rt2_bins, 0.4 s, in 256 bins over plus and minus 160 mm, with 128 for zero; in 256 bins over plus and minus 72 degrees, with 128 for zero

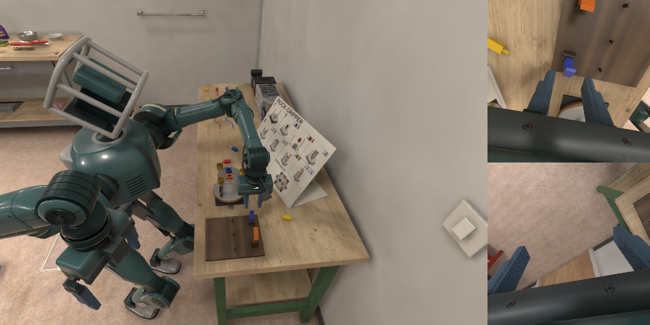R 317 -361 333, 0 0 -100, 0 100 0, 110. L 488 51 121, -1 0 -100, -92 -40 1, 35. Base. Camera 606 -522 820, -20 73 -66, 96 29 3

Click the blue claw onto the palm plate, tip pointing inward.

0 128 128 128 128 128 128 0 127 128 114 128 128 128 174 128 128 128
